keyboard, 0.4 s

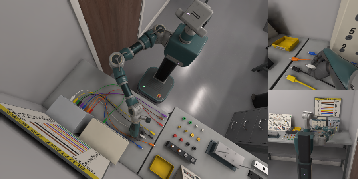R 114 989 -25, 51 80 -32, -53 0 -85, 9, tips 16 30 124, 16 64 125, 6 43 74, -10 40 66, -21 39 59. Base. Camera 1003, 6 95 29, 100 -6 0

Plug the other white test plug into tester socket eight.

> r3 x7 thumb 0 3 0 index 0 -6 0
